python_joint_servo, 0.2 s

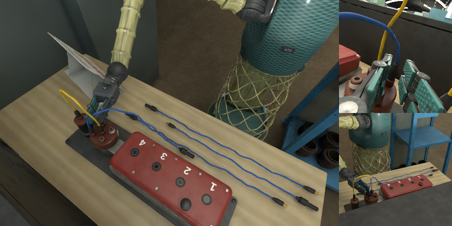R joints 141 66 7 93 108 -30 2, 871 -653 1020, 99 13 -7, 13 -99 0, 23. Torso joints 602. Camera 1124 -274 1566, -55 -20 -81, -35 94 1
arm.servo_j([2.458, 1.146, 0.116, 1.618, 1.881, -0.524, 0.043])
arm.gripper.move(0.023)
torso.move(0.602)

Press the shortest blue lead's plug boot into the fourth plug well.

arm.servo_j([2.593, 1.221, 0.049, 1.690, 1.836, -0.456, 0.026])
arm.gripper.move(0.035)
torso.move(0.601)
